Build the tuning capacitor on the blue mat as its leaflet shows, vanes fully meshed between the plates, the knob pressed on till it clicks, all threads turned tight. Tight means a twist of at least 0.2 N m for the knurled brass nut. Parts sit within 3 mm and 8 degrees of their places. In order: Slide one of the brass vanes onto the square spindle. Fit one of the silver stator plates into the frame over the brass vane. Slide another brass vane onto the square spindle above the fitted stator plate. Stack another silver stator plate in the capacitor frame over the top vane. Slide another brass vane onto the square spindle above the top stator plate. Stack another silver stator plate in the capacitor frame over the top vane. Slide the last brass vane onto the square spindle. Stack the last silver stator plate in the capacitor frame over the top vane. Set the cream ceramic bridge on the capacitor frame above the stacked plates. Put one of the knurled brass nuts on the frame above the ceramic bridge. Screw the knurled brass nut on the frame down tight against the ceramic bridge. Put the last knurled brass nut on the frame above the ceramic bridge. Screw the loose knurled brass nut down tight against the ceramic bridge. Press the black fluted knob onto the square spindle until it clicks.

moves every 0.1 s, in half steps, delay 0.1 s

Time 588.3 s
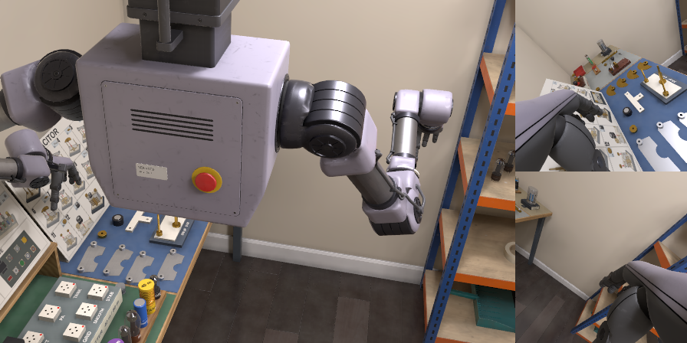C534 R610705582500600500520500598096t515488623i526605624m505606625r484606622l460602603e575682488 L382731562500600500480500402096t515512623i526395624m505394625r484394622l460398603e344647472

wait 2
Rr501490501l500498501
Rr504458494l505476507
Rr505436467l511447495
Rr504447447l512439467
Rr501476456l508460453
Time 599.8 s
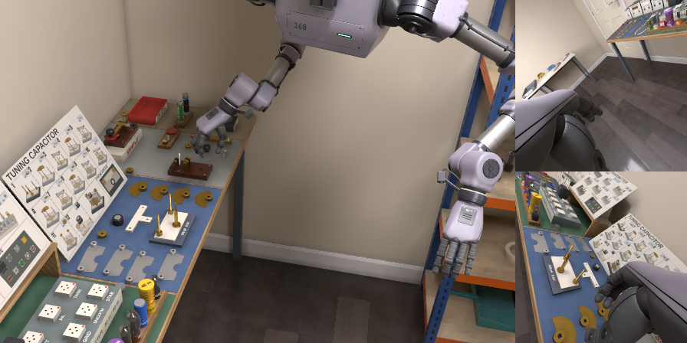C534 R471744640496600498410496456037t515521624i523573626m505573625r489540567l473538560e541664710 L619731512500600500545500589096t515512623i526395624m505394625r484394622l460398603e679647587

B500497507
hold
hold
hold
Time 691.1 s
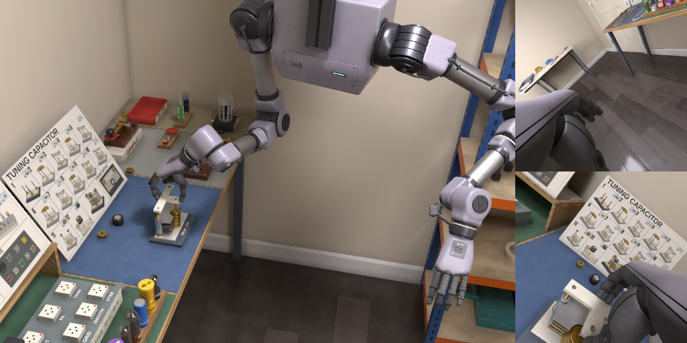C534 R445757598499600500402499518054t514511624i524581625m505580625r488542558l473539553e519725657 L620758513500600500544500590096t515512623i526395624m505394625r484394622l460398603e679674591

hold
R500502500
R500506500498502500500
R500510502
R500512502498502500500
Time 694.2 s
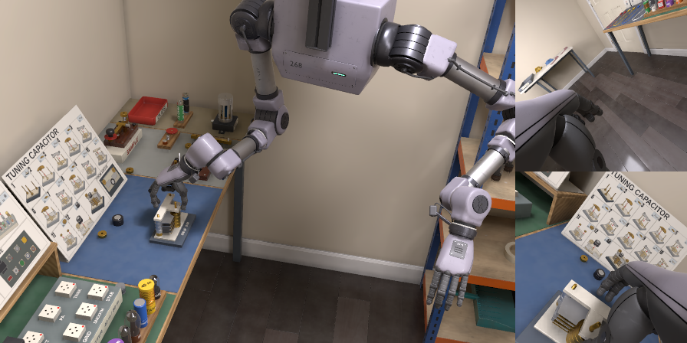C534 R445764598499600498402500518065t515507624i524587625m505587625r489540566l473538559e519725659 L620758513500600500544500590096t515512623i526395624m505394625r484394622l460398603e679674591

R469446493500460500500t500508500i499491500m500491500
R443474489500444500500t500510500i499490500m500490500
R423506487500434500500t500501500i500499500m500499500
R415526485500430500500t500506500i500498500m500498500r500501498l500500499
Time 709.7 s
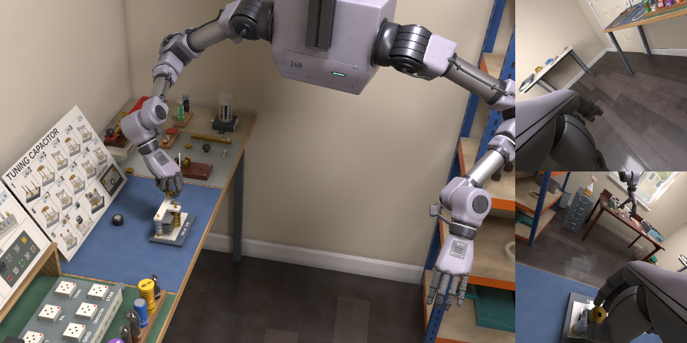C534 R443763612500600499584500446023t515527625i522566625m505565625r489540566l473538559e442686696 L620758513500600500544500590096t515512623i526395624m505394625r484394622l460398603e679674591

R500500500502542498500t501511497i500497499m500497498r500500497l500500497
R500502500502566500500t501514496i500495498m500495498
R502502500500582502500r500500497
R504500501498594500500t502513496i499494498m500494498r500500497l500500498
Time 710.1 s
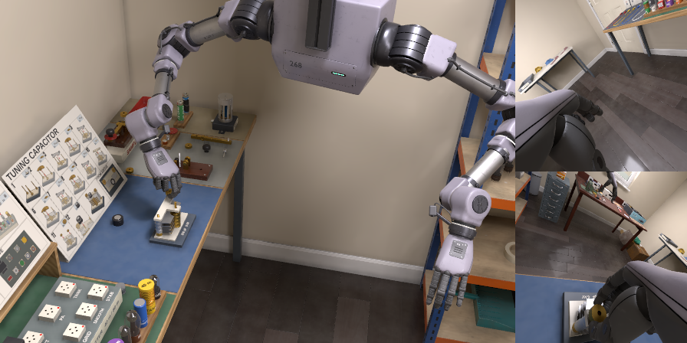C534 R443763612499600501562501422019t514530624i522565625m505564624r489540563l473538557e441680699 L620758513500600500544500590096t515512623i526395624m505394625r484394622l460398603e679674591

R504498499498598500500t502512497l500500498
R505498497498598500500r500500497l500500498
R505500497498602502500r500501497l500500498
R503500497498610502500
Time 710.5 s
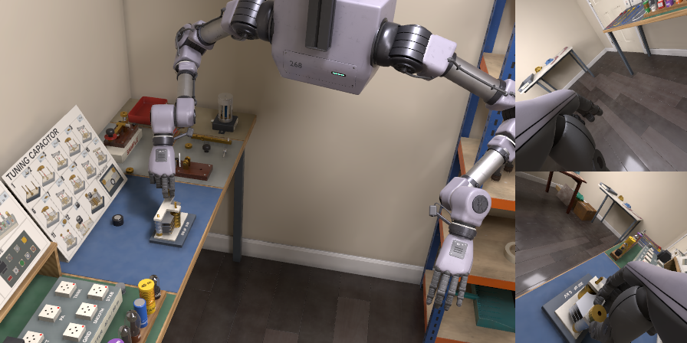C534 R443763612501600501499501400019t514530624i522565624m505563624r489540560l473538555e453683710 L620758513500600500544500590096t515512623i526395624m505394625r484394622l460398603e679674591

R503500497500618502500t504513496r500501498l500501498
R501498496500618502500
R501498496500620502500r500501498l500501498
R499500496500620502500
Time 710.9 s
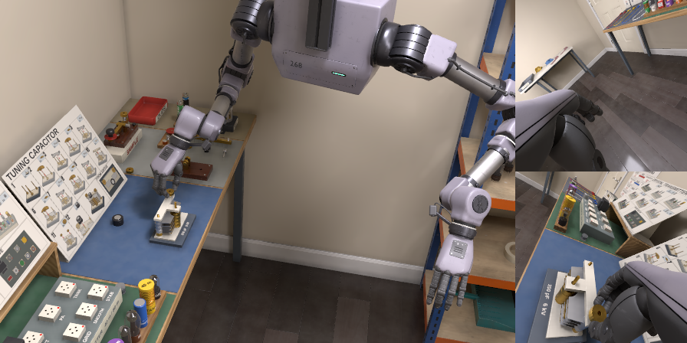C534 R443763613500600500426500432019t514530624i522565624m505563624r488541557l473539553e490707706 L620758513500600500544500590096t515512623i526395624m505394625r484394622l460398603e679674591

R499500496500618500500
R499500496502620500500m500496499r500501499l500501499
R497498495502616500500
R499498496502618500500i500495499
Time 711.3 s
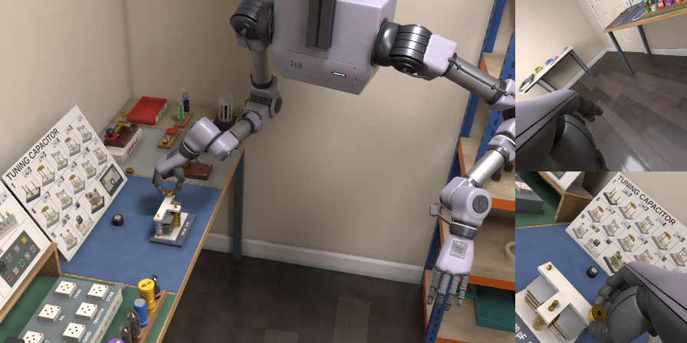C534 R443763612501600500400501509019t515530624i522565624m505562624r488542556l472539551e514721681 L620758513500600500544500590096t515512623i526395624m505394625r484394622l460398603e679674591

R497498497502604502500t501506499i500498500m500498500
R497498497502582500500t500499500i500499500m500500499r500499500l500499501
R497498497502550500500i500501500
R498500500502518500500t501499500m500500499
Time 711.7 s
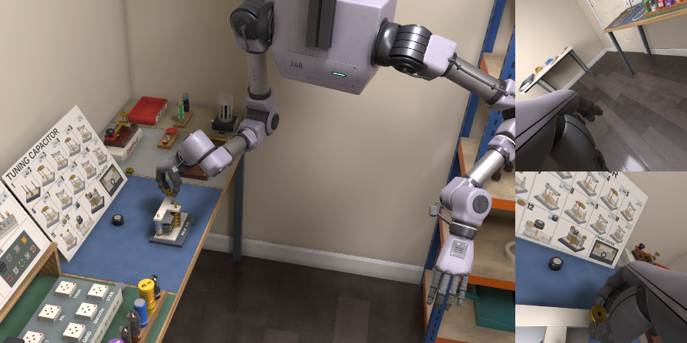C534 R443763612500600499427501568021t514528624i522565625m505563624r488542555l472539551e511726661 L620758513500600500544500590096t515512623i526395624m505394625r484394622l460398603e679674591

R500500500502484500500i500502500m500501500
R500500500500454500500t501499500i500502500m500501500
R500500500500426500500t500498500m500502500
R502500500500402500500m500502500
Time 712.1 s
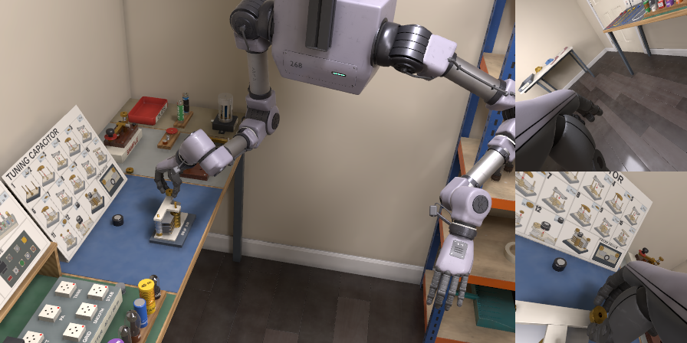C534 R443763612500600500416500554024t515527624i522567625m505565624r488542555l473539552e511726662 L620758513500600500544500590096t515512623i526395624m505394625r484394622l460398603e679674591

R502500502500390500500i500499500m500501500
R500500502498384500500t500499500i500500501m500502500r500499504l500499503
R500498502498384500500t500499500i500501501m500502501r500499505l500499505
R502498500498382500500i500502500r500499505
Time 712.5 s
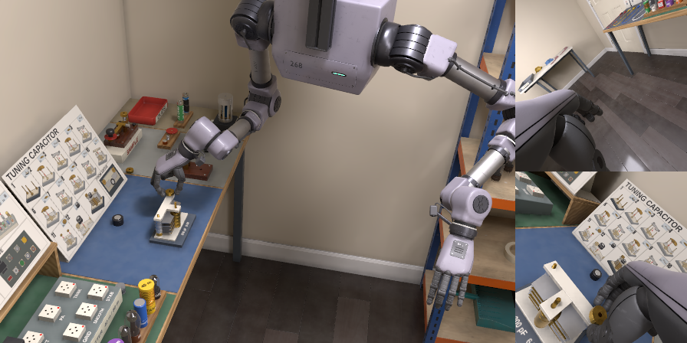C534 R443763612500600501402500480027t515526624i522567625m505567624r488541557l473538553e513720682 L620758513500600500544500590096t515512623i526395624m505394625r484394622l460398603e679674591

R502498500498382500500t500499500m500502501r500499506l500500505
R500500500498384500500i500501500r500499506
R500498500498380500500
R500500502498382498500
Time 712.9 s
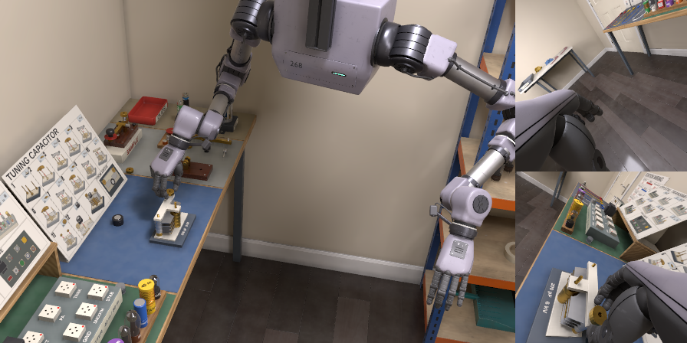C534 R443763612499600501450500414029t515525624i522569625m505569625r489540565l473538559e488706707 L620758513500600500544500590096t515512623i526395624m505394625r484394622l460398603e679674591

R500500502498390498500
R500500500498396498500
R498500500500404498500
R498500502502406498500
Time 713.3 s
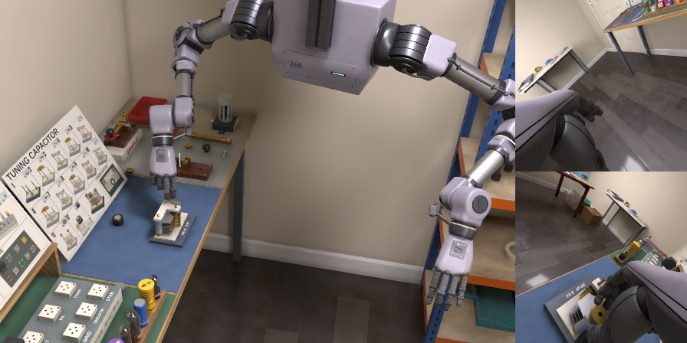C534 R443763612499600500524500403030t515525624i522569625m505569625r489540566l473538559e452682709 L620758513500600500544500590096t515512623i526395624m505394625r484394622l460398603e679674591

R498498500500406498500i500499500m500499500
R502496498500410498500t500504500i500496500m500496500
R502496498499426496500t500505500i500495500m500495500
R502498500501454496500
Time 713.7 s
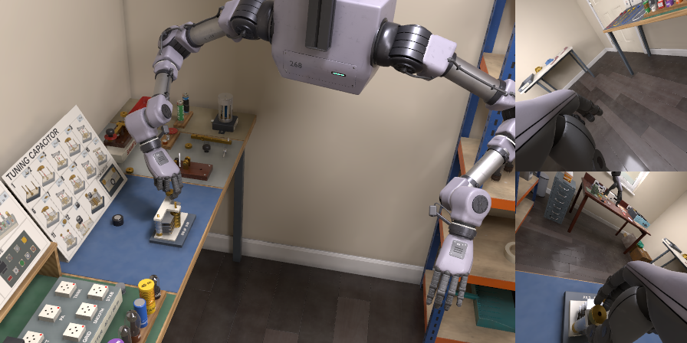C534 R443763612499600500576501435026t515526624i522567625m505567625r489540566l473538559e441681699 L620758513500600500544500590096t515512623i526395624m505394625r484394622l460398603e679674591

R500500500502486498500t500502499i500499499m500499499
R500500500502520500500t501507498i500498499m500498499r500500498l500500499
R500500500500548500500t501512497i500495498m500496498r500500497l500500497
R500500502500572500500t501513497
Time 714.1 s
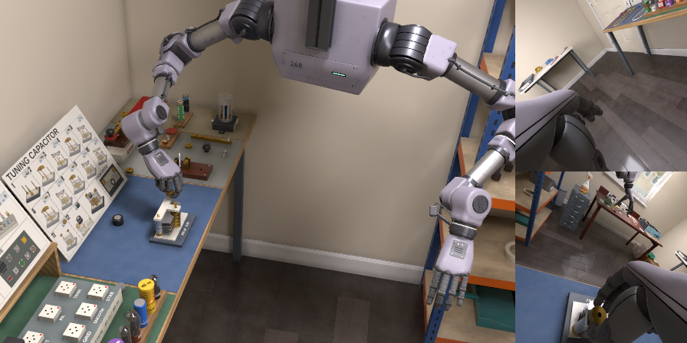C534 R443763612500600500578500438021t515528624i522564625m505564624r489540565l473538559e442686697 L620758513500600500544500590096t515512623i526395624m505394625r484394622l460398603e679674591

R500502500500588500500t501513497i499493499m500495499r500500497
R502500498500594500500t502511497i499492498m500494498r500500497l500500498
R502498498498598500500l500500498
R502500498498600502500r500500497l500500498
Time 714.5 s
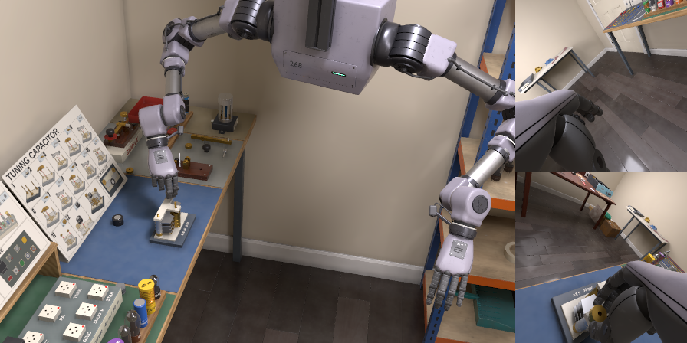C534 R443763612500600501529501404019t514530624i522564625m505563625r489540561l473538556e444677705 L620758513500600500544500590096t515512623i526395624m505394625r484394622l460398603e679674591

R502500498498606502500t502512497m500495498l500501498
R500500498500614502500r500501497l500501498
R498500498500618502500
R498500498500618502500r500501498l500501498
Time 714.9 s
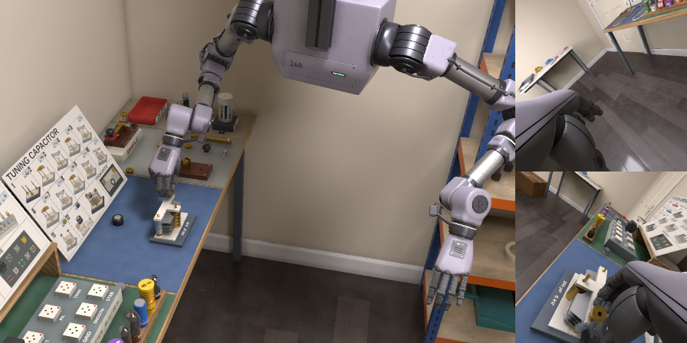C534 R443763612501600500455500411019t514530624i522564625m505563624r488540558l473539553e473696711 L620758513500600500544500590096t515512623i526395624m505394625r484394622l460398603e679674591

R498500498502618500500
R498500498502618500500
R498500498502622500500t503512497i499494499m500496499r500502499l500501499
R498500500502618500500
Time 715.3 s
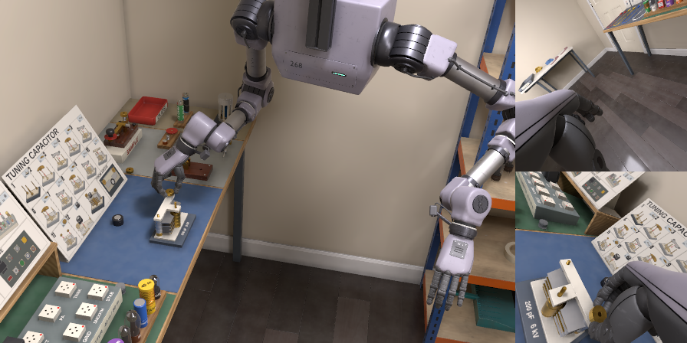C534 R443763612501600499403501474019t514529624i522563625m505563624r488541557l472540551e507717692 L620758513500600500544500590096t515512623i526395624m505394625r484394622l460398603e679674591

R498500500502618500500
R498500500504616501500t502509498i500496499m500497499
R500500498504598501500t501504499i500499499m500499499
R500500500502574500500t499500500i500501500m500501500r500499500
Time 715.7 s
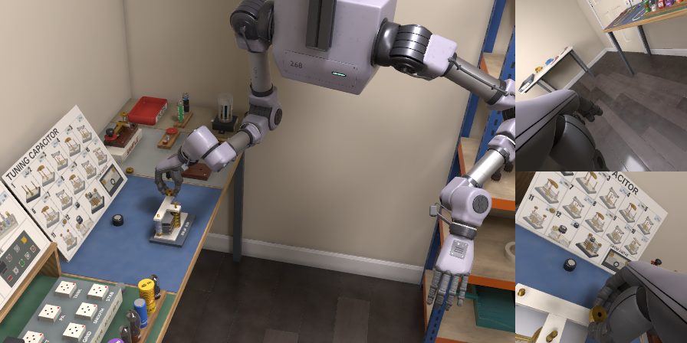C534 R443763612500600499414500552019t514529624i522563625m505563625r488543556l472541551e513724667 L620758513500600500544500590096t515512623i526395624m505394625r484394622l460398603e679674591

R500500500502544500500t500499500
R500500500502518498500i500501500m500501500
R500500500t501499500i500501500m500501500
Rt501498500i500503500m500503500
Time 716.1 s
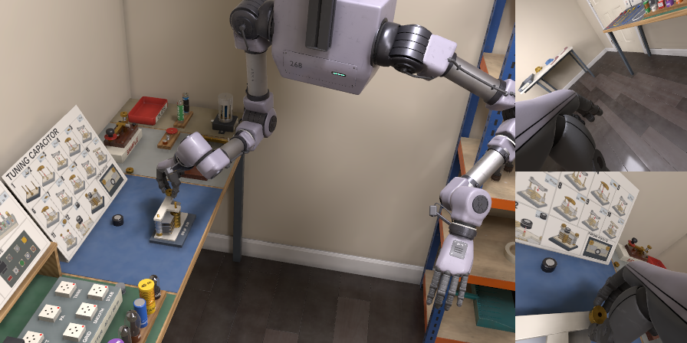C534 R443763612500600500431500573022t514527624i522565625m505564625r488542556l472541551e509726658 L620758513500600500544500590096t515512623i526395624m505394625r484394622l460398603e679674591

Rt500496500i500504500m500503500
Rt500497500i500503500
Rt500499500i500502500m500502500r500499505l500498504
R500500500500496500500l500499504
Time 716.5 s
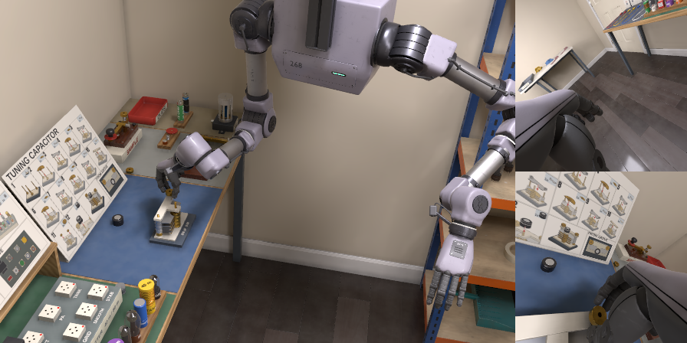C534 R443763612500600500431500573029t514524624i522568625m505567625r488542556l472541551e509726658 L620758513500600500544500590096t515512623i526395624m505394625r484394622l460398603e679674591

R502498498500490500500t501500500r500499505l500499504
R502498498500468500500m500501500r500499506l500499505
R502500498500446500500
R502502502500418500500l500499504
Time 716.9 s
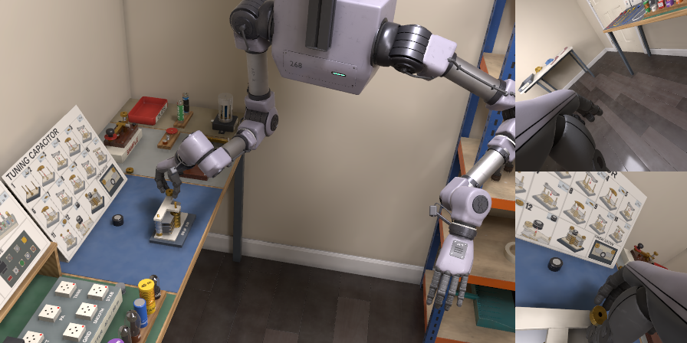C534 R443763612500600500421500561030t515524624i522569625m505569625r489540563l473539557e510726660 L620758513500600500544500590096t515512623i526395624m505394625r484394622l460398603e679674591

R502500502500398500500r500500502
R500498502498386500500r500500501
R500498500498384500500
R500500500498380500500
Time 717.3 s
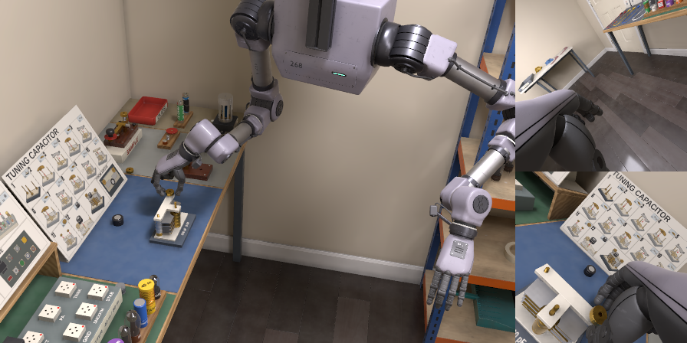C534 R443763612501600501400501493030t515524624i522569625m505569625r489540566l473538560e515722677 L620758513500600500544500590096t515512623i526395624m505394625r484394622l460398603e679674591

R502500500498384502500
R502498502498384500500
R502498502498384498500
R500498500498384498500
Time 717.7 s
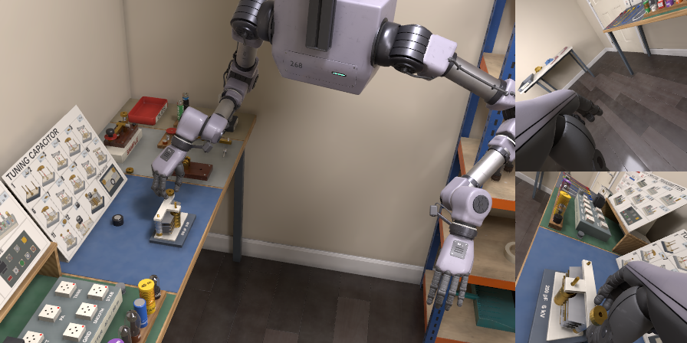C534 R443763612500600501438501422030t515524624i522569625m505569625r489540566l473538560e494709703 L620758513500600500544500590096t515512623i526395624m505394625r484394622l460398603e679674591

R500500500498384498500
R500500500498392498500
R498498500498402498500
R498500502500406498500
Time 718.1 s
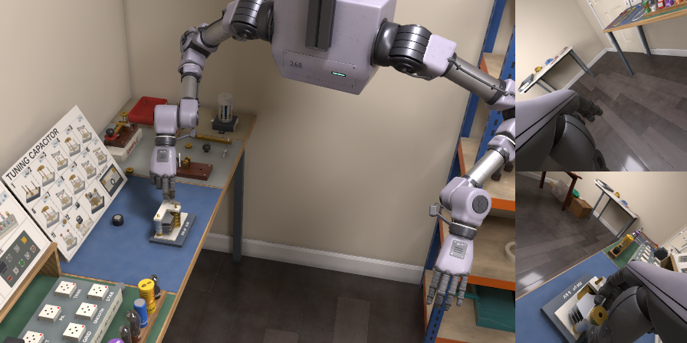C534 R443763612499600501512501401030t515524624i522569625m505569625r489540566l473538560e457686710 L620758513500600500544500590096t515512623i526395624m505394625r484394622l460398603e679674591

R498500502500404498500
R500498500500406498500t500502500i500499500
R502496498499414496500t500505500i500495500m500496500
R502496498499432496500
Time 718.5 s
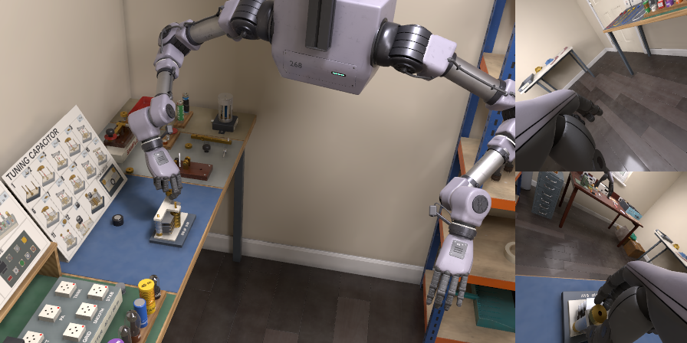C534 R443763612499600500570501429029t515525624i522568625m505569625r489540566l473538560e441679701 L620758513500600500544500590096t515512623i526395624m505394625r484394622l460398603e679674591

R502498498500464498500t500504500
R500498500502496498500t500502499i500500499m500501500
R500500500502530498500t500507498i500499499m500500499r500500498l500500499
R500500500500556500500t501512497i500496499m500497499r500500497l500500497
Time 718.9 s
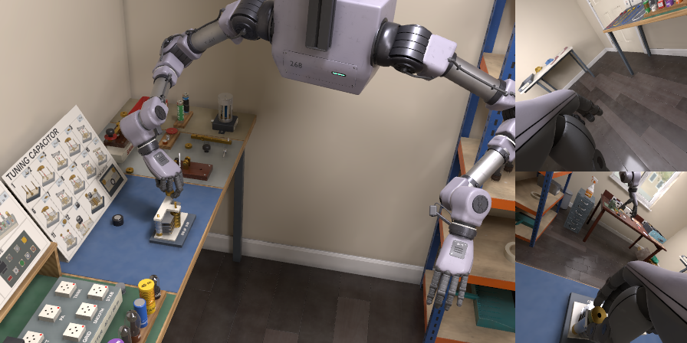C534 R443763612500600500582500443023t515527624i522564625m505566625r489540566l473538560e443687696 L620758513500600500544500590096t515512623i526395624m505394625r484394622l460398603e679674591

R500502502500578500500t501510497i500497499m500497499
R502500500500590500500t501510497i500496499m500497499r500500497
R503500497500596500500t502510497i500494498m500497499r500500497l500500498
R505498497498598500500l500500498
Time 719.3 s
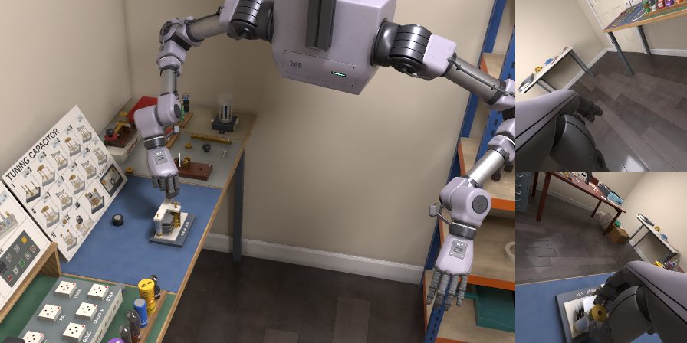C534 R443763613500600501532501405019t515530623i522565625m505564624r489540562l473538556e445678706 L620758513500600500544500590096t515512623i526395624m505394625r484394622l460398603e679674591

R503498497498602502500t502511497i499493498m500496499r500500497l500500498
R503500497500608502500l500500498
R501500496500616502500r500501497l500501498
R501498496500618502500
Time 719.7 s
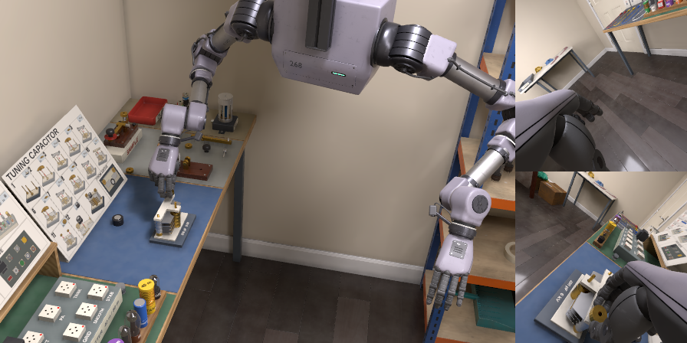C534 R443763612501600501469501405019t514530623i522564624m505564624r489540559l473538554e466692712 L620758513500600500544500590096t515512623i526395624m505394625r484394622l460398603e679674591

R498500498500620502500t503512497r500501498l500501498
R498500498502620502500
R498500498502620502500
R498500498502616500500r500501499l500501499
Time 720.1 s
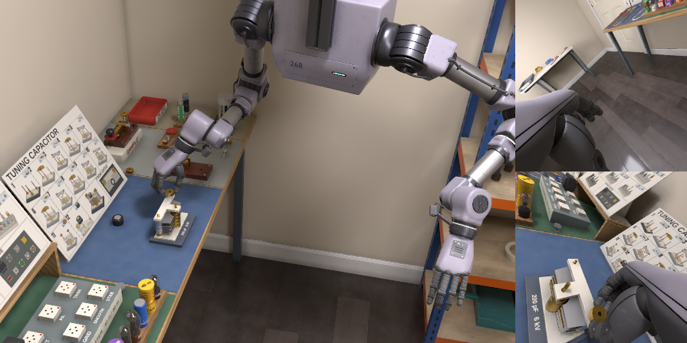C534 R443763612501600499408501461019t515530624i522564624m505564624r488541557l472539552e503714696 L620758513500600500544500590096t515512623i526395624m505394625r484394622l460398603e679674591

R498500498502616500500
R498500498504616501500
R498500498504614501500t502508498i500496499m500498499
R498498500502594500500t500502500i500499500m500499500
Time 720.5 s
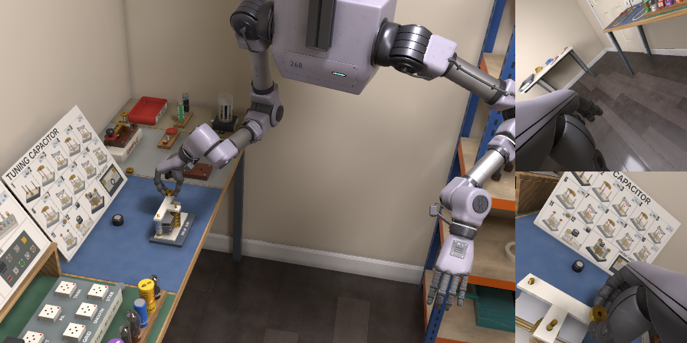C534 R443763612500600499409501540019t515530624i522564624m505563624r488542556l472540551e515723671 L620758513500600500544500590096t515512623i526395624m505394625r484394622l460398603e679674591

R500498500502564500500t500499500i500501500m500501500
hold
R500500500502498498500t501500500i500501500m500501500
R500500500500464498500t501499500i500501500m500501500
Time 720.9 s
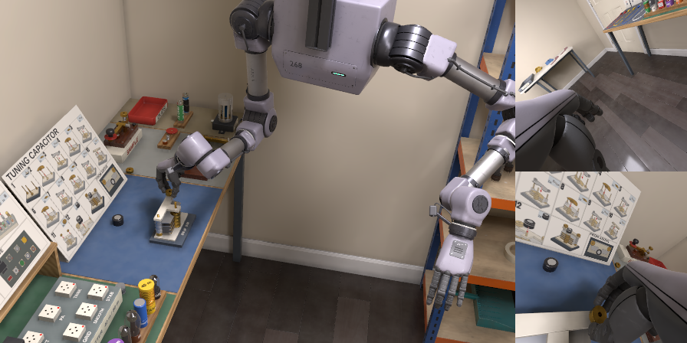C534 R443763612500600500429500571022t514528624i522565624m505565624r488542556l472540551e509726659 L620758513500600500544500590096t515512623i526395624m505394625r484394622l460398603e679674591

R500500500500436500500t500498500i500502500m500502500
R502500500500412500500
R502500500500392500500i500500499
R502500502498384500500t500499500i500501500m500501500r500499504l500499503
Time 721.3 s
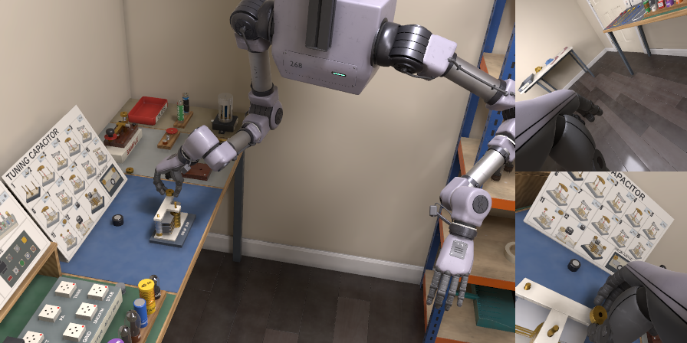C534 R443763612501600501404501529025t514526624i522567624m505567624r488542556l472540551e514724668 L620758513500600500544500590096t515512623i526395624m505394625r484394622l460398603e679674591

R500500502498382502500t500498500i500501501m500502501r500499505l501498505
R500498502498382502500i500502501r500499505l501498506
R502498500498384500500r500499506
R502498500498382500500t501499500i500501500r500499505l500500503
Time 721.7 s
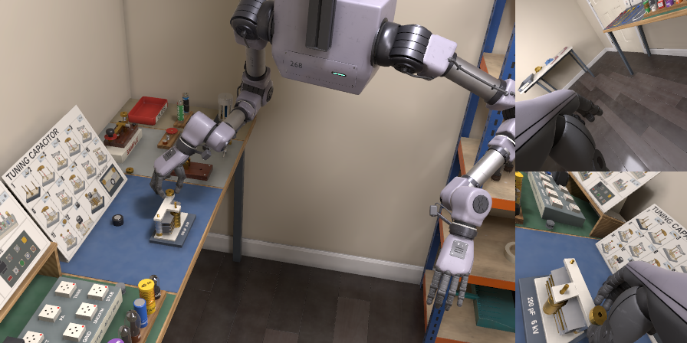C534 R443763612500600501414500449029t514525624i522568625m505569625r489541561l473538557e507716693 L620758513500600500544500590096t515512623i526395624m505394625r484394622l460398603e679674591

R500498500498382498500l500500502
R500498502498384498500r500500502
R500500500498386498500
R500500500498394498500
